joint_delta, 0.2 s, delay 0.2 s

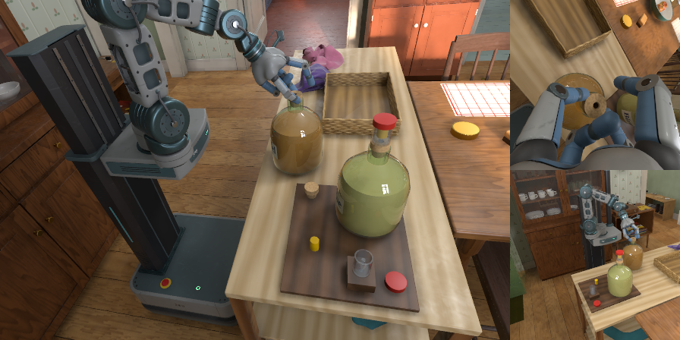R joints 47 -107 -8 131 29 28 115, 480 109 257, 57 13 -81, 24 -97 2, 36, tips 0 -26 157, 56 0 158, 0 29 159, 24 0 98. Torso joints 571. Base. Camera 590 -712 705, -23 71 -66, 97 21 -12

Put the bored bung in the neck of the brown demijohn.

R500501501500499500500515t500479499i500500500m500513499r500500501 B500500500
